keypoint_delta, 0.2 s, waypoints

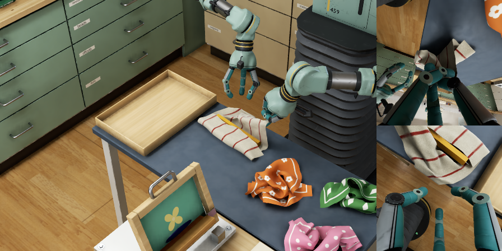R 116 1279 1598, -9 90 -42, -77 20 61, 54, tips 0 -35 147, 30 18 147, -31 18 147. L 175 1219 1395, -40 87 30, 13 38 -91, 31, tips 0 -19 134, -4 22 134, 30 0 127. Base. Camera 1324, -3 66 75, 100 5 0

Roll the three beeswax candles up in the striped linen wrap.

R513512517480479470484491484t500500500i500500500m500500500 L496499494502507486497495515t500493493i474496481m500518492 B500500500
